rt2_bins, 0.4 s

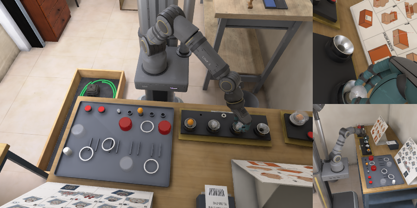R 435 392 951, 1 1 -100, 75 66 1, 14, tips 11 25 104, 22 51 105, 5 52 105. Base. Camera 871 110 1735, -55 -8 -83, -10 99 -3

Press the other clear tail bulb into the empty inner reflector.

0 128 128 139 128 128 128 255 128 128 128 128 128 128 128 128 128 128 128 128
